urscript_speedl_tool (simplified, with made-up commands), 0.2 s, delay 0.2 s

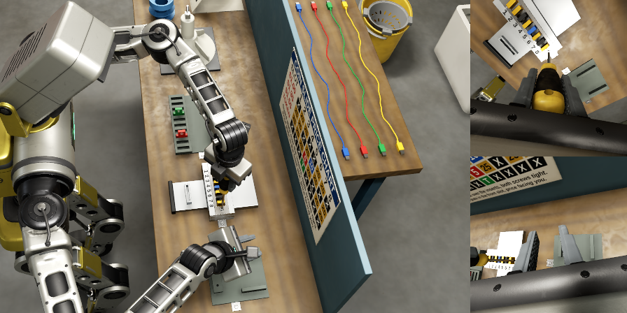R 131 1148 466, 61 65 45, 38 26 -89, 30. L 65 1147 637, 0 100 0, 76 0 -64, 33. Base. Camera 2166, 7 85 53, 100 -8 0

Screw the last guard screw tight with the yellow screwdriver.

right: speedl(in_tool([0.000, 0.000, 0.000, 0.00, 0.00, 0.00]), a=5)
right: rq_move(185)
left: speedl(in_tool([0.004, 0.006, 0.000, 0.02, -0.01, 2.17]), a=5)
left: rq_move(255)
set_base([0.000, 0.000, 0.00])
